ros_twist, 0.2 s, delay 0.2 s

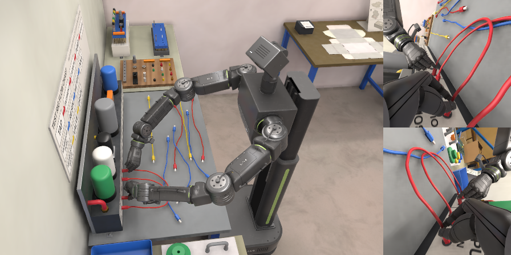R 659 55 66, 54 4 -84, -9 100 -1, 0, tips 14 33 105, 14 48 107, 5 38 52, -9 36 47, -19 35 42. L 660 207 66, 52 -1 -86, 4 100 1, 0, tips 14 -32 105, 14 -47 106, 5 -38 52, -8 -36 47, -18 -35 43. Base. Camera 550 1044 1279, -13 -71 -69, -99 14 4

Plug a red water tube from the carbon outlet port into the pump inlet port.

right_twist: {linear: {x: -0.013, y: 0.008, z: 0.003}, angular: {x: 0.00, y: 0.00, z: 0.00}}
right_gripper: {position: 0.000}
right_thumb: {thumb_x: 0.000, thumb_y: 0.000, thumb_z: 0.000}
right_index: {index_x: 0.000, index_y: 0.000, index_z: 0.000}
right_middle: {middle_x: 0.000, middle_y: 0.000, middle_z: 0.000}
right_ring: {ring_x: 0.000, ring_y: 0.000, ring_z: 0.000}
right_little: {little_x: 0.000, little_y: 0.000, little_z: 0.000}
left_twist: {linear: {x: -0.016, y: -0.005, z: 0.003}, angular: {x: 0.00, y: 0.00, z: 0.00}}
left_gripper: {position: 0.000}
left_thumb: {thumb_x: 0.000, thumb_y: 0.000, thumb_z: 0.000}
left_index: {index_x: 0.000, index_y: 0.000, index_z: 0.000}
left_middle: {middle_x: 0.000, middle_y: 0.000, middle_z: 0.000}
left_ring: {ring_x: 0.000, ring_y: 0.000, ring_z: 0.000}
left_little: {little_x: 0.000, little_y: 0.000, little_z: 0.000}
cmd_vel: {linear: {x: 0.000, y: 0.000}, angular: {z: 0.00}}
